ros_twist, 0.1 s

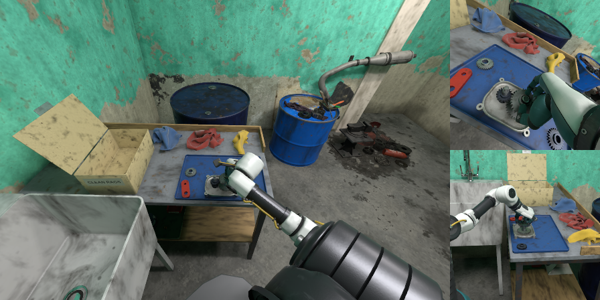R 441 -379 865, 15 22 -97, 81 -58 -1, 13, tips 18 27 107, 17 65 108, 6 45 63, -10 43 56, -22 42 51. Base. Head -39 41. Camera 69 -58 1473, 57 -48 -67, -63 -78 1

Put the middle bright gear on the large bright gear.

twist: {linear: {x: 0.000, y: 0.000, z: 0.000}, angular: {x: 0.00, y: 0.00, z: 0.00}}
gripper: {position: 0.000}
thumb: {thumb_x: 0.000, thumb_y: 0.000, thumb_z: 0.000}
index: {index_x: 0.000, index_y: 0.000, index_z: 0.000}
middle: {middle_x: 0.000, middle_y: 0.000, middle_z: 0.000}
ring: {ring_x: 0.000, ring_y: 0.000, ring_z: 0.000}
little: {little_x: 0.000, little_y: 0.000, little_z: 0.000}
cmd_vel: {linear: {x: 0.000, y: 0.000}, angular: {z: 0.00}}
head: {pan: 0.00, tilt: 0.00}
